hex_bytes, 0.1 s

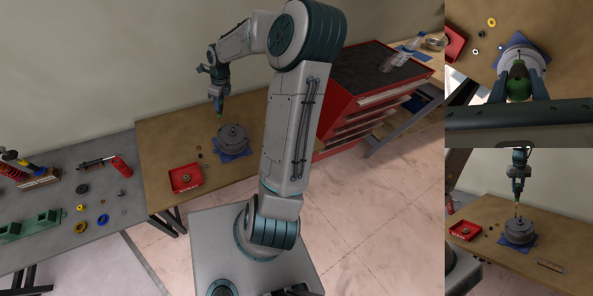R -15 524 590, -3 100 1, 43 0 90, 31. Base. Head -12 55. Camera 796, 0 82 57, 100 0 0

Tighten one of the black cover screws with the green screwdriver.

800800800800800800CDC800800800800800
